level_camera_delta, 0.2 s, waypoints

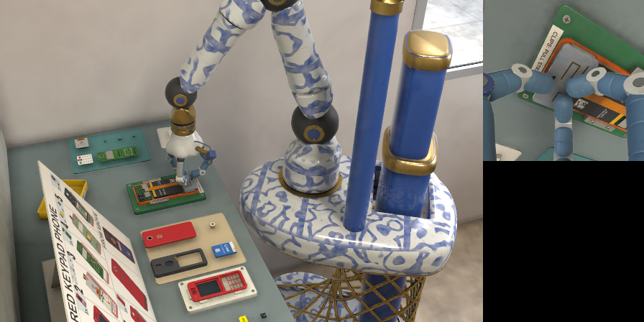R -137 968 1237, 0 100 0, -95 0 -33, 12, tips 0 -19 132, 10 6 131, -10 6 131. Base. Camera 1000, 0 59 80, 100 0 0

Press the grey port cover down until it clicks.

R499503500500500500501t500504500i499500500m500500500 B500500500
